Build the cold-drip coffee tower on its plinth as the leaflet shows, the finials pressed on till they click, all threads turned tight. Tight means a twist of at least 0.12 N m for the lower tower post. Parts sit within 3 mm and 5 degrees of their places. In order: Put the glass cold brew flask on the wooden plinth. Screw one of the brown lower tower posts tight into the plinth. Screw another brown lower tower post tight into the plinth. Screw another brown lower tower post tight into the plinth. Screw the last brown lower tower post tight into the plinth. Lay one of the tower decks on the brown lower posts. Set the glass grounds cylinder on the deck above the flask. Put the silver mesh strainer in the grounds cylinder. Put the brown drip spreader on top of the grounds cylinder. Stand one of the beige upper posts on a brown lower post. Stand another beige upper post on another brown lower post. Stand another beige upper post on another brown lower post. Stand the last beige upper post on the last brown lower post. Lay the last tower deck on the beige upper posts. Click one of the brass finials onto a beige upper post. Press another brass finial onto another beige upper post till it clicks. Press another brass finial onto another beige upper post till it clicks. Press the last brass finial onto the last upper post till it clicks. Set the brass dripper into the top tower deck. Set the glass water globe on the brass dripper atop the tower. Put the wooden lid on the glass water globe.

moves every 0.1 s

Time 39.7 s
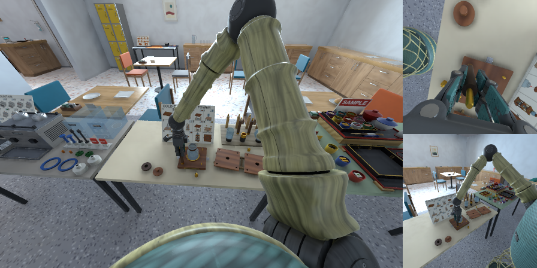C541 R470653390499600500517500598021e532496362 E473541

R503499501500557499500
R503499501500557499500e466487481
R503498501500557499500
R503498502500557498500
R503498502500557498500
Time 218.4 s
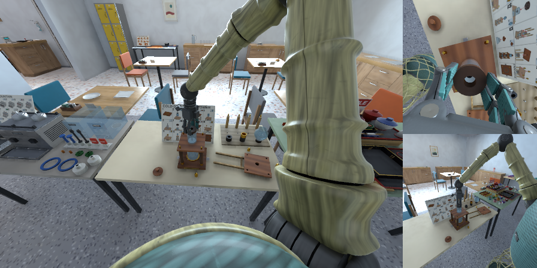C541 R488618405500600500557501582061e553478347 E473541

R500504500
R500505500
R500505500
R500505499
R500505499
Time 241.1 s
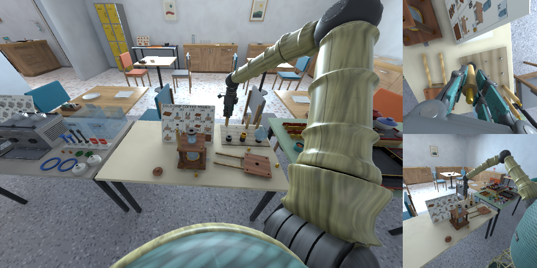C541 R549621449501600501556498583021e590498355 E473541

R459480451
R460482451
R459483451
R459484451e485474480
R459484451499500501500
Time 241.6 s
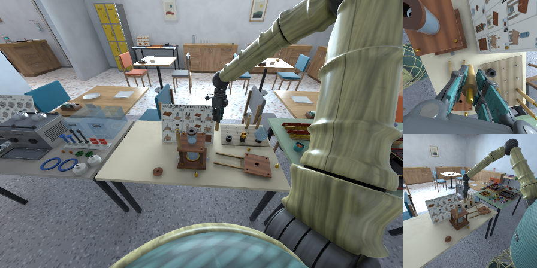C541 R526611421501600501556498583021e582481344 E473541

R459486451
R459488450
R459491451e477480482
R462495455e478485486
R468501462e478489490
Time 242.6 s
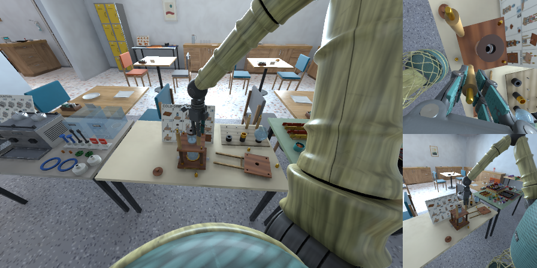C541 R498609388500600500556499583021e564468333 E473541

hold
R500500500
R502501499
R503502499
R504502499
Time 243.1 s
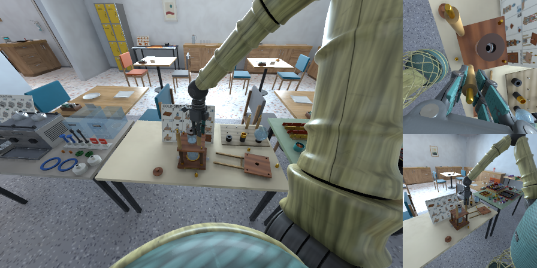C541 R499610388500600501556499583021e564468333 E473541

R504503499
R504503498
R504503498
R503503499
R503504499499500500500
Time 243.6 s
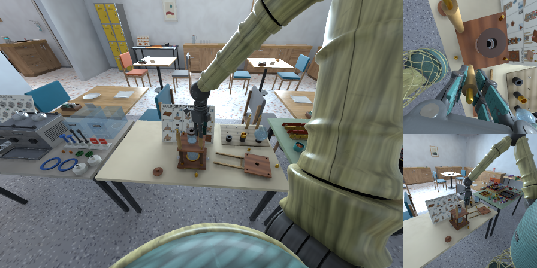C541 R501611388500600501556499583020e565468333 E473541

R502504499
R502504499
R501504499500500501500
R500505499
R500505500
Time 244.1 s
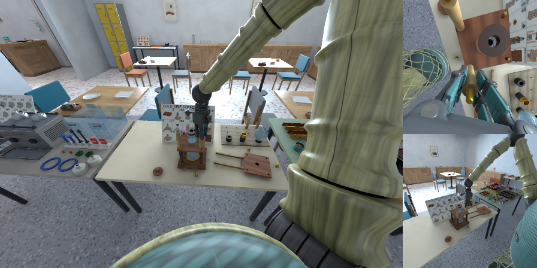C541 R502614387499600500556501583020e566469335 E473541

R500505500
R500505500
R500505500
R499506500
R499505500
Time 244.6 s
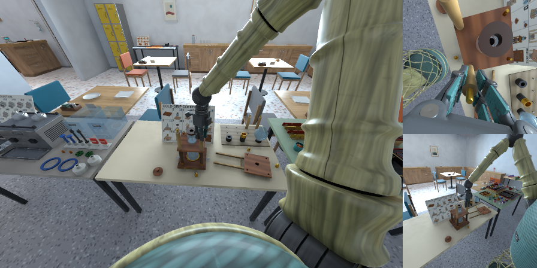C541 R502617388499600500556501583020e564470336 E473541

R500505499
R500504499
R500505499
R499504500
R500500500
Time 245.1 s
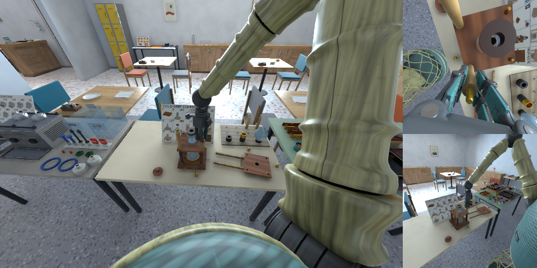C541 R502619388500600500556500583020e563471338 E473541

hold
hold
hold
hold
hold
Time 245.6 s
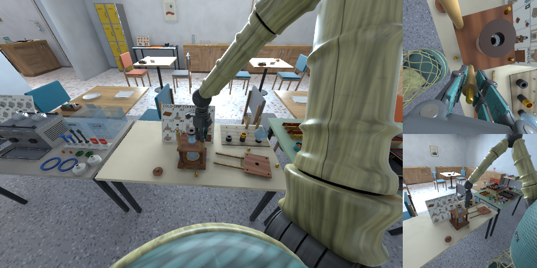C541 R503619388499600500556501583020e563471337 E473541

R499500500500500500517
hold
hold
hold
hold
hold
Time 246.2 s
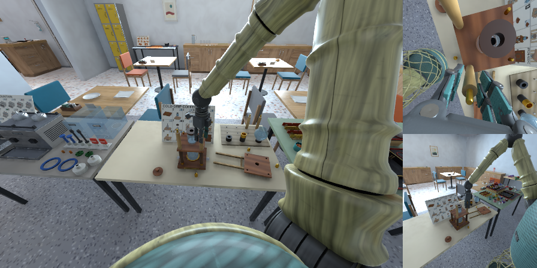C541 R502619388499600500556501583038e563471337 E473541

R500490499
R500478499
R500464499
R500457500
R501462503
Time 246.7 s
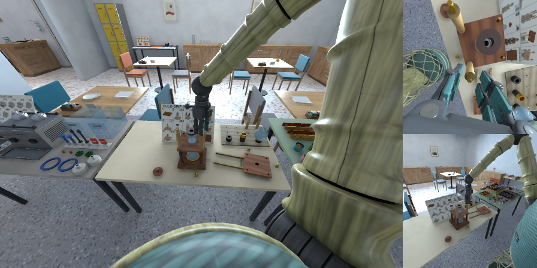C541 R503603388499600500556500583038e569466330 E473541

R505472506e516496489
R517484517e520503498
R529492530500500499512e524509505
R539500539
R543505543
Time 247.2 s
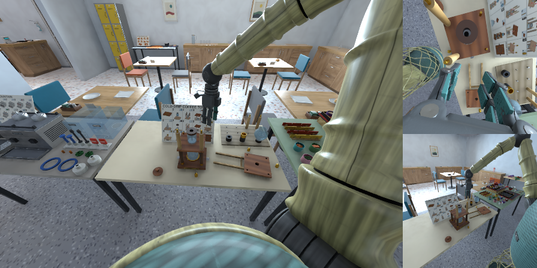C541 R516598401500600500556501583050e580468329 E473541

R545509545
R545511545e524522517
R545513545e523524518
R545514544e520524518
R544514545e517524519
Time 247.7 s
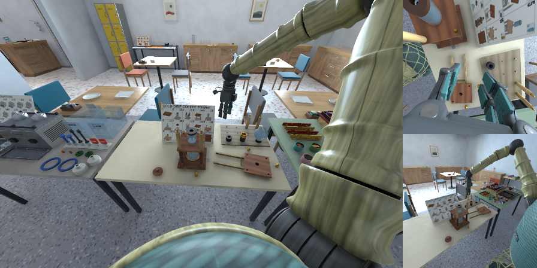C541 R541604425499600499556501583050e594481338 E473541

R544515544e515525519
R544516544e514527519
R544517544e512529519
R544517545e510530520
R543517544e509531521
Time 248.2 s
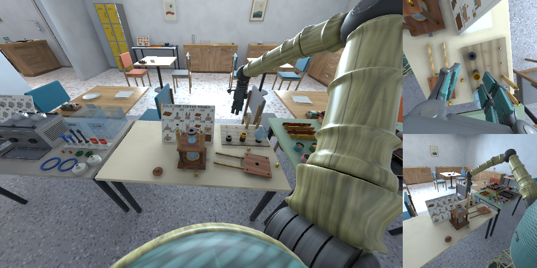C541 R563612446499600499556502583050e602496349 E473541

R543518544e507533522
R543519543e504534522
R543521544502500499500e501537523
R543521544e499539524
R541522542e496542525
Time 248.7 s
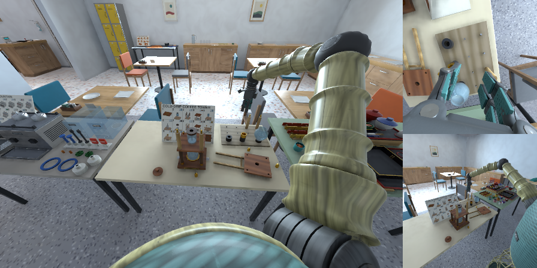C541 R589623472499600499556501583050e604517361 E473541

R539523540501500499500e492545525
R536526536
R530526532
R520523522
R510518512
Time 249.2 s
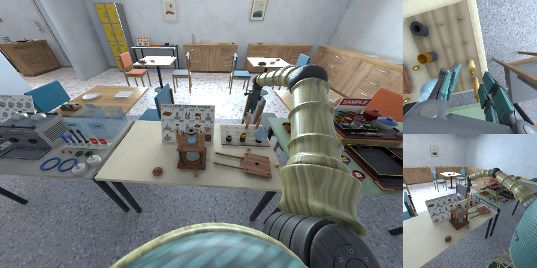C541 R605637487499600499556502583050e598540373 E473541

R502509504
hold
hold
hold
hold
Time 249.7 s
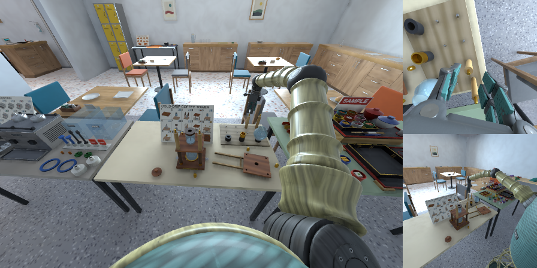C541 R602638487500600500556501583050e595540372 E473541

hold
R497498498
R496498498
R496499497
hold
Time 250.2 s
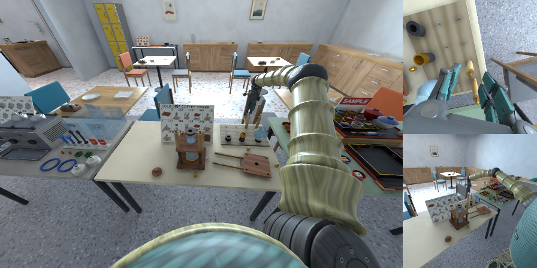C541 R602637487500600500556500583050e595539372 E473541

hold
hold
hold
R504507501
R506515501
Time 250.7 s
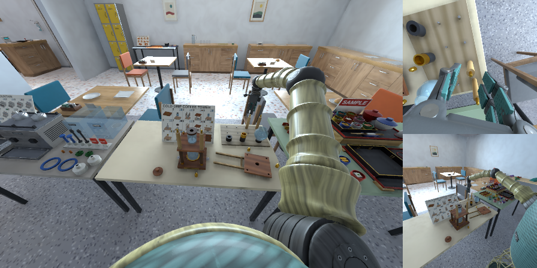C541 R605638488500600500556500583050e598542374 E473541

R506524501
R503529500
R499529499
R498528498
R497522498
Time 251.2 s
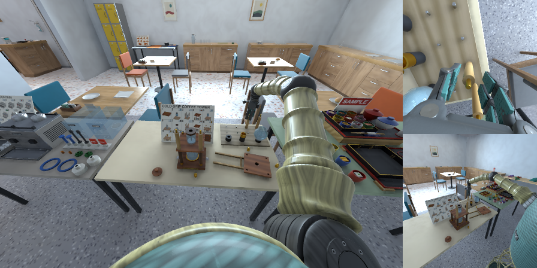C541 R605655487500600499556501583050e595550375 E473541

R497517498
R497512498
R498509498
hold
R498500498
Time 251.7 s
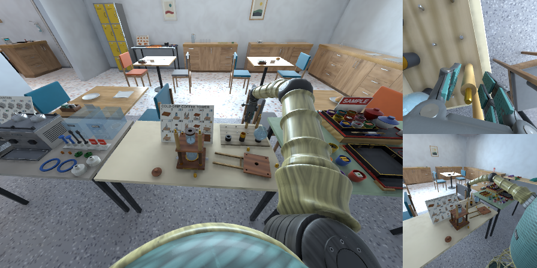C541 R603660487500600500556500583050e593553376 E473541

hold
hold
hold
hold
R501501499
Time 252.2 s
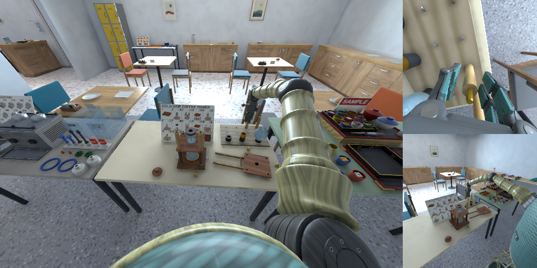C541 R604660487500600500556500583050e594553377 E473541

R503503500
R504503500
hold
hold
R500501500
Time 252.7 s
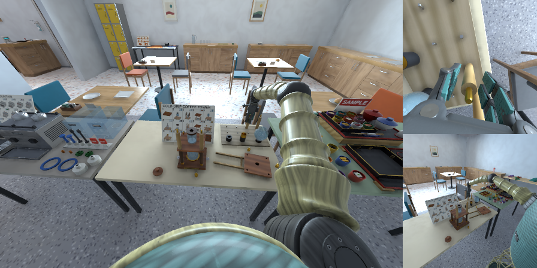C541 R607661488500600500556500583050e596556378 E473541

R497500500
hold
hold
hold
hold
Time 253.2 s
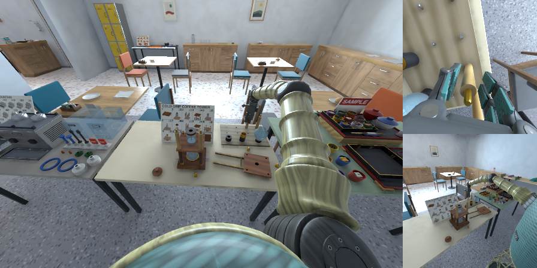C541 R605661488500600500556500583050e594555377 E473541

hold
R497497499
R497496499
hold
hold
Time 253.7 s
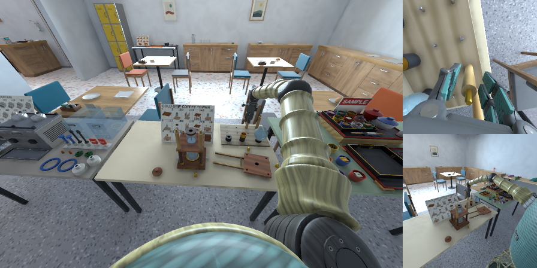C541 R604660488500600500556500583050e594554377 E473541

hold
R500500499500500500460
R500500499500500500460
R500500499500500500460
R500500499500500500471
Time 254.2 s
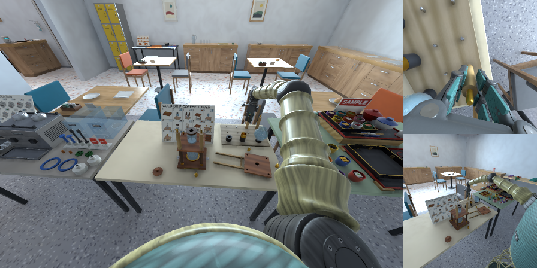C541 R605660488500600500556500583021e595555378 E473541

hold
R501494500
R501487500
R499478500
R499472499
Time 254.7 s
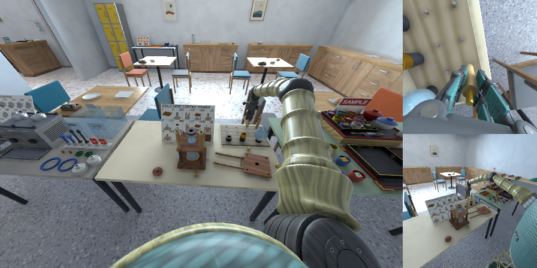C541 R605654488500600500556501583021e595552377 E473541

R498474499
R498481498
R497490498
R498495499
hold
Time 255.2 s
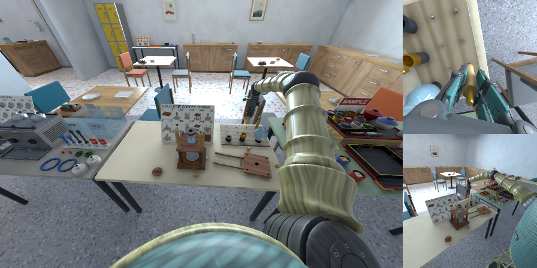C541 R604648487500600500556500583021e595546375 E473541

hold
hold
hold
hold
R501501500
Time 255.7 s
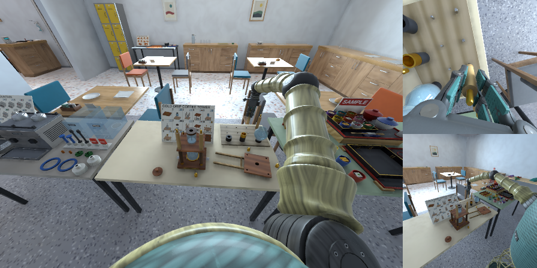C541 R605647488500600500556500583021e596547375 E473541

hold
R501501500
hold
hold
R495491497e505492495
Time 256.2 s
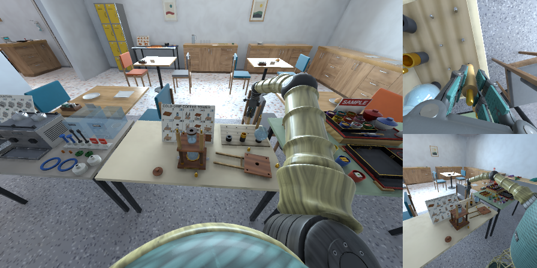C541 R606648488500600500556500583021e596548376 E473541

R488482493
R472473486
R458470479
R447469474
R441470471
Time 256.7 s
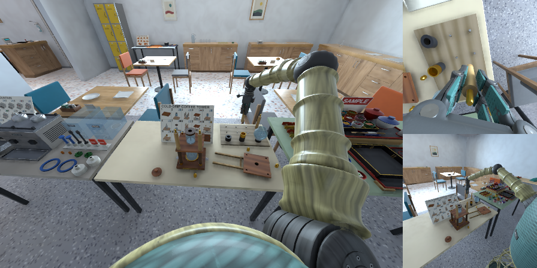C541 R584636478500600501556500583021e594529368 E473541

R438472469e492466489
R439475469e492473491
R439478470
R440480471499500501500
R442482472
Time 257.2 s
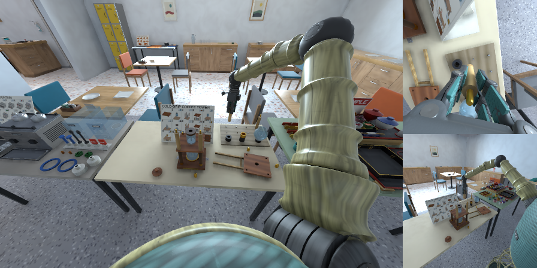C541 R554623464500600501556499583021e588509363 E473541

R444484473
R447486474e480481494
R447487474e478480493
R445486473e475480492
R440483471e472479492
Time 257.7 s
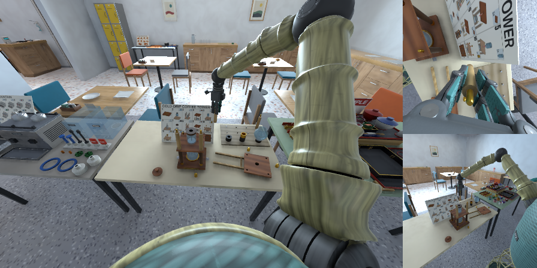C541 R525615450500600500556500583021e576497359 E473541

R440484470e470481492
R440485470e469482492
R443487472e468484492
R443488472e467486492
R441490471e466488492
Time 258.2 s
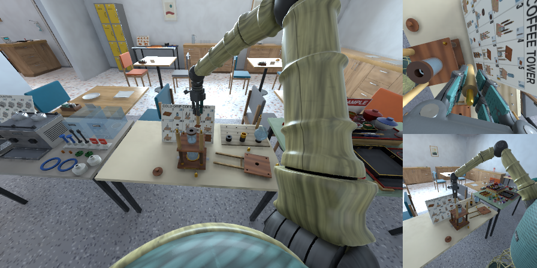C541 R494608435500600500556500583021e559487355 E473541

R441492471
R447496474
R454501477
R468507484
R482510491
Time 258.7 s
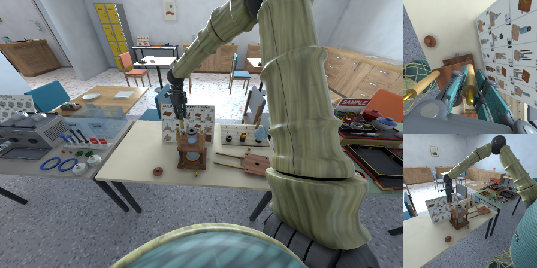C541 R471608424501600500556499583021e541484352 E473541

R493508497
R499503499
hold
hold
hold
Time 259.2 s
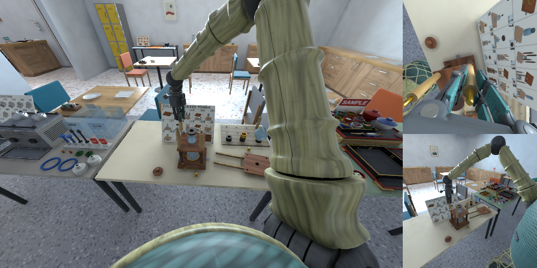C541 R470610423500600500556500583021e540484353 E473541

R502501500
R504502499
R504503498
R504503498
R503503499
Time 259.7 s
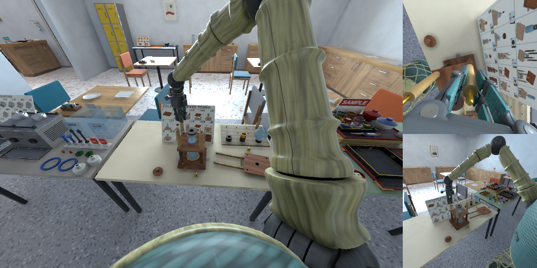C541 R471611422500600500556500583021e540484353 E473541

R503504499
R503504499500500499500
R502504499
R501505499
R501505499
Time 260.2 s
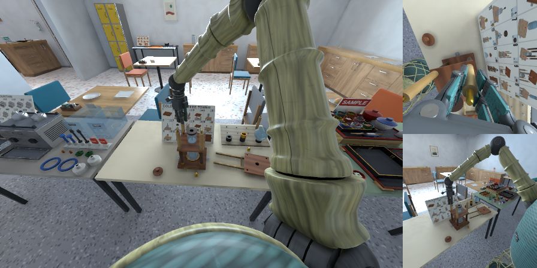C541 R473614422501600500556499583021e540485353 E473541

R500505499
R499505499
R499505499
R500505500
R500505500
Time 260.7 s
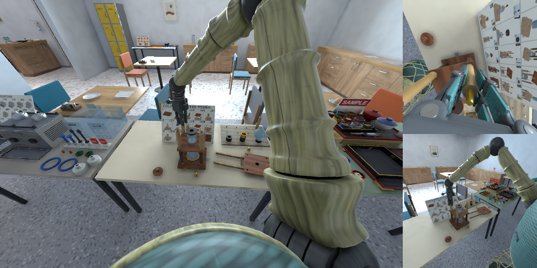C541 R473617422501600500556499583021e539486354 E473541

R500505500
R500505499e501503503
R500505499e501503503
R500505500e499503503
R500500500
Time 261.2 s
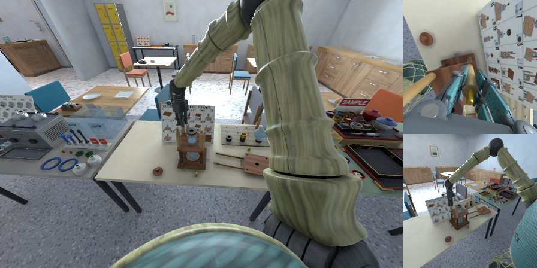C541 R473619422501600500556499583021e539487356 E473541

hold
hold
hold
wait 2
R500500499500500500517
hold
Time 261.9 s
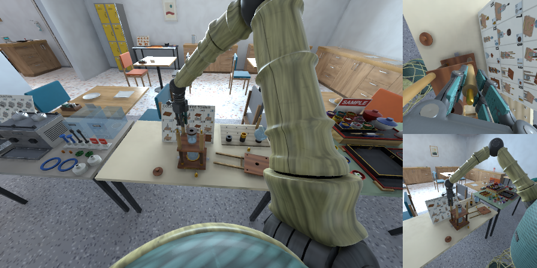C541 R473619422501600500556499583027e539487356 E473541

hold
hold
hold
hold
R500489500
R500476500
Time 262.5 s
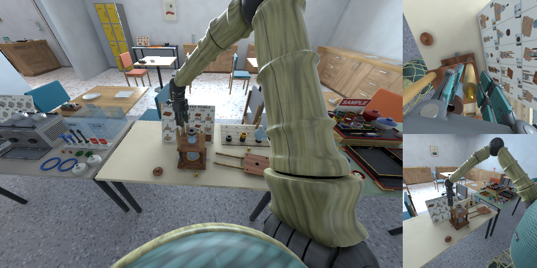C541 R473616422501600500556499583038e540487355 E473541

R499462500
R500456500
R504462501
R511473505
R527484512
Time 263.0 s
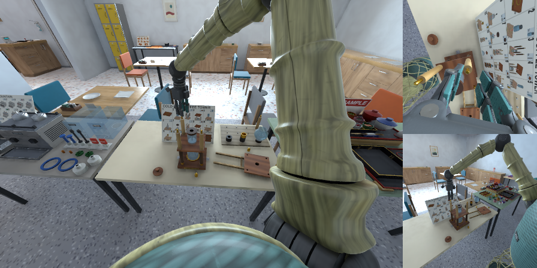C541 R476598424501600500556499583038e545479348 E473541

R543493519500500499512e532502502
R555500523
R561504526
R561507526
R560510525
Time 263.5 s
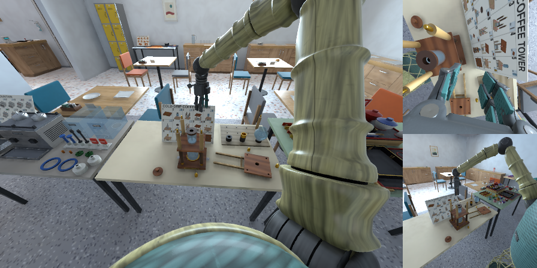C541 R507599436501600500556499583050e564482350 E473541

R560511525e537516507
R561511526
R562512526
R560513525
R560513525
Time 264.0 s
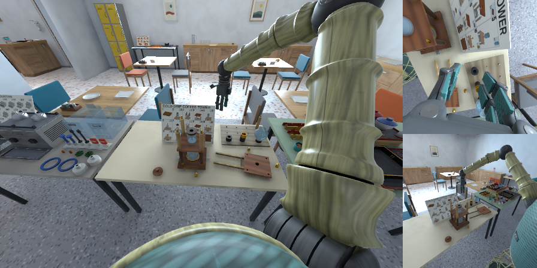C541 R540606450501600500556500583050e583491353 E473541

R559513525e530523507
R560514525
R561516526
R560516526
R558515525
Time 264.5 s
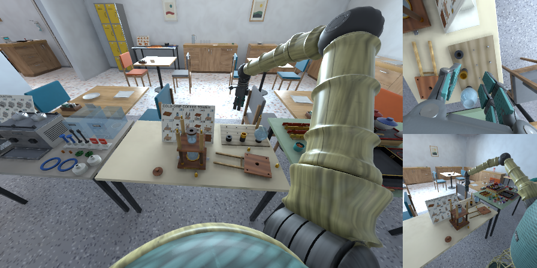C541 R569613462500600499556500583050e597505357 E473541

R559516525e521531509
R559517525
R559519525
R558519525
R557520524
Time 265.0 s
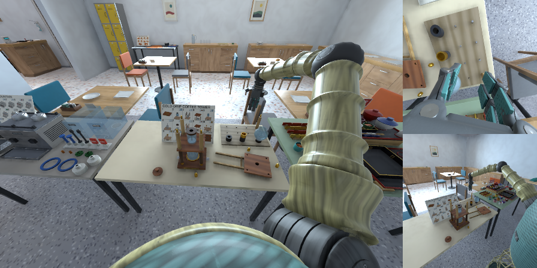C541 R601623475500600499556501583050e606523363 E473541

R556521524
R551523522
R543524518
R528521512e491535515
R513516506
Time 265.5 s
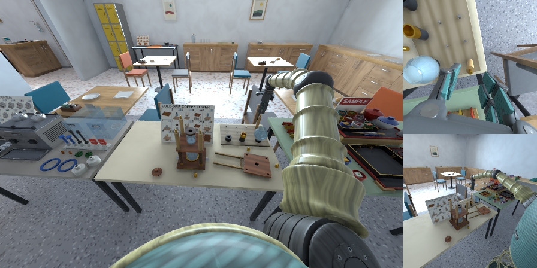C541 R626637485500600499556501583050e602545370 E473541

R500506502
hold
R493494496
hold
R492496495
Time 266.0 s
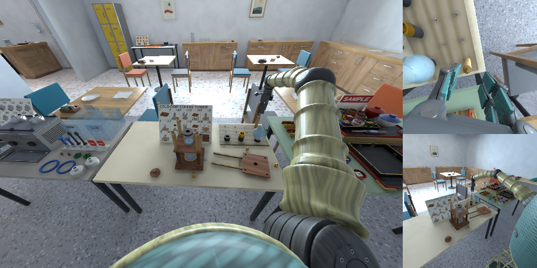C542 R622639483500600500556500583050e596542367 E473541

R489502493
R487510491
R490521493
R495531496
R498536498
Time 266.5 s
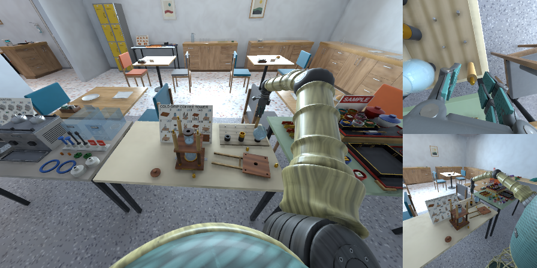C542 R619649482501600500556499583050e598543368 E473541

R499534499
R500526498
R501518498
R500509499
hold
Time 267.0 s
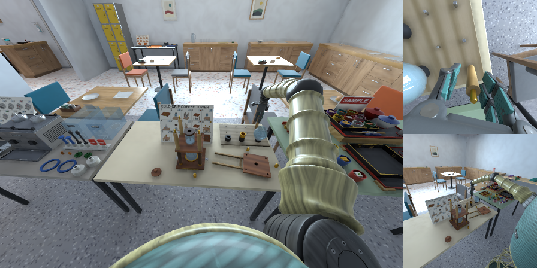C542 R622658483501600500556500583050e598553372 E473541

hold
hold
hold
hold
R499500497
